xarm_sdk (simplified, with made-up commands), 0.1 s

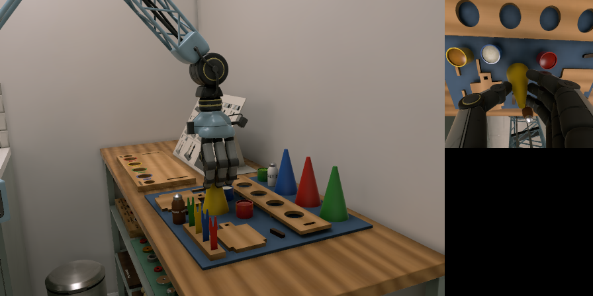R 656 -182 99, -2 -4 -100, -40 -92 5, 29, tips 0 -25 175, 30 22 177, 0 27 178, -30 22 177. Base. Camera -74 -921 411, 70 68 -22, 69 -72 -4
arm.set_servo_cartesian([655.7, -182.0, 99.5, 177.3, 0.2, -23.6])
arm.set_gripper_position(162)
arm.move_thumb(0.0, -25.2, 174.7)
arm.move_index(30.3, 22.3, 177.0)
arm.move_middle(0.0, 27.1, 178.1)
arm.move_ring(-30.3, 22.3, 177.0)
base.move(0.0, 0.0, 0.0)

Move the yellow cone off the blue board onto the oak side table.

arm.set_servo_cartesian([655.8, -182.0, 119.3, 177.3, 0.2, -23.6])
arm.set_gripper_position(78)
arm.move_thumb(0.0, -19.4, 173.5)
arm.move_index(30.3, 19.3, 176.0)
arm.move_middle(0.0, 18.1, 176.1)
arm.move_ring(-30.3, 19.2, 176.0)
base.move(-0.1, 0.0, 0.0)
